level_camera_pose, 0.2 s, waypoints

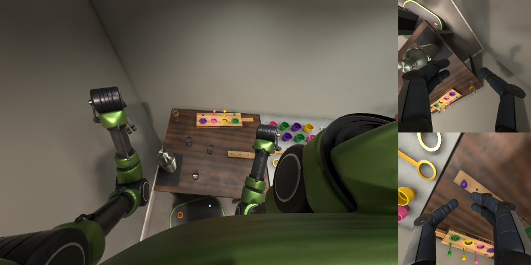R 342 759 346, 0 100 0, -82 0 -58, 23, tips 0 -21 146, 12 19 146, -12 19 147. L -326 563 365, 0 100 0, -66 0 75, 56, tips 0 37 146, 12 -35 146, -12 -35 146. Base. Head -15 60. Camera 885, 0 87 50, 100 0 0
R585690336500600500418500442023t500500500i500500500m500500500 L418641341500600500434500575056t500500500i500500500m500500500 B500500500 E500500

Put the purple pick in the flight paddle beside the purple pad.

R588691333500600500418500442023t500501500i500499500 Lt500500499i500499500m500499500
